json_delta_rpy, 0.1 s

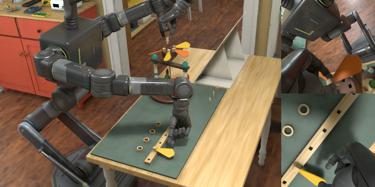R 627 -241 61, -2 -76 -64, -2 65 -76, 16, tips 15 25 124, 15 69 126, 6 44 74, -10 40 66, -22 39 59. L 438 185 308, 5 -18 -98, 93 36 -2, 1, tips 15 -36 124, 16 -57 125, 6 -45 63, -10 -42 56, -22 -42 51. Base. Camera 1084 -1247 955, -42 74 -52, 89 45 -8

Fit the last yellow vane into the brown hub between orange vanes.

{"right": {"position": {"x": -0.3, "y": 0.2, "z": 0.2}, "grip": 0.16}, "left": {"position": {"x": -0.2, "y": 3.1, "z": -6.3}, "rotation": {"roll": -0.4, "pitch": -0.5, "yaw": -1.2}, "grip": 0.00}}
